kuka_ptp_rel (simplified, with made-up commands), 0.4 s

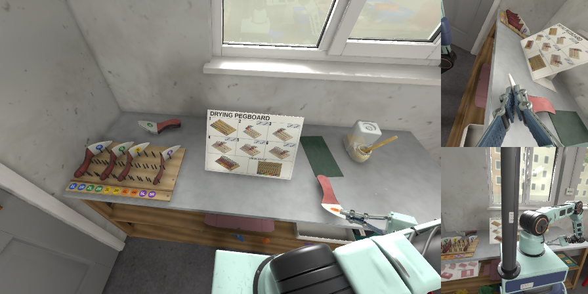R joints 71 75 -4 74 42 93 -37, 304 -309 72, 40 83 -38, 65 3 76, 3. Torso joints 409. Base. Head 6 49. Camera -2 143 762, 66 7 -75, 10 -99 0

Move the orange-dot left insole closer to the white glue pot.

PTP_REL {A1 0.02, A2 0.13, A3 0.00, A4 -0.22, A5 0.00, A6 0.12, A7 0.07}
GRIP(0.0)
SET_base({forward 0.0, left -2.4, turn_left 0.00})
